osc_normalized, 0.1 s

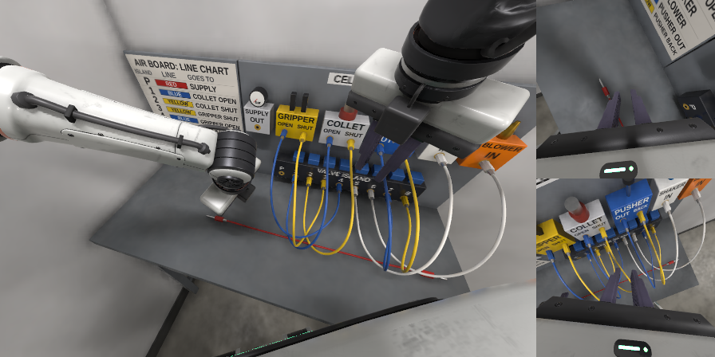R 327 -244 269, 23 -23 -94, -86 -51 -9, 24. L 462 8 90, 45 9 -89, 64 -72 25, 24. Base. Head -13 47. Camera 147 -18 485, 66 -16 -73, -23 -97 0

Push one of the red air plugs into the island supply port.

[-0.046, -0.015, -0.001, 0.021, 0.004, -0.037, 0.62, -0.023, 0.033, -0.044, 0.050, 0.053, 0.084, 0.62, 0.000, 0.000, 0.000, 0.000, 0.000]
